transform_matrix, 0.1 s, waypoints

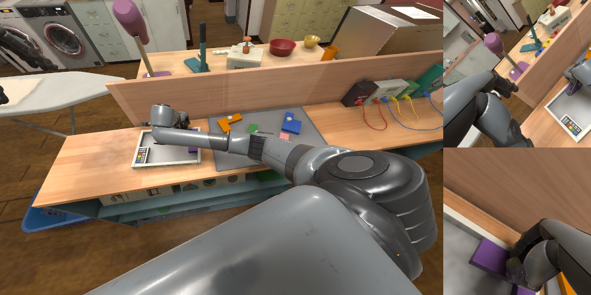R 621 -56 49, -6 -9 -99, 88 -48 -1, 15, tips 17 30 123, 25 61 124, 6 61 124, -14 43 57. L 552 222 423, 1 0 -100, -86 51 -1, 96, tips 17 13 122, 29 -106 123, 6 -107 125, -18 -107 121. Camera 115 -30 601, 50 -23 -83, -42 -91 0
right matrix: 0.479 0.876 -0.057 0.621 0.871 -0.482 -0.091 -0.056 -0.107 -0.006 -0.994 0.049; gripper: 0.015; thumb: 0.017 0.030 0.123; index: 0.025 0.061 0.124; middle: 0.006 0.061 0.124; ring: -0.014 0.043 0.057
left matrix: -0.508 -0.861 0.007 0.552 -0.861 0.508 0.002 0.222 -0.005 -0.005 -1.000 0.423; gripper: 0.096; thumb: 0.017 0.013 0.122; index: 0.029 -0.106 0.123; middle: 0.006 -0.107 0.125; ring: -0.018 -0.107 0.121

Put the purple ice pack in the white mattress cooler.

right matrix: 0.479 0.876 -0.057 0.622 0.871 -0.482 -0.092 -0.058 -0.108 -0.006 -0.994 0.044; gripper: 0.001; thumb: 0.021 0.063 0.108; index: 0.024 0.043 0.117; middle: 0.006 0.043 0.114; ring: -0.013 0.043 0.057
left matrix: -0.508 -0.861 0.007 0.553 -0.861 0.508 0.002 0.222 -0.005 -0.005 -1.000 0.423
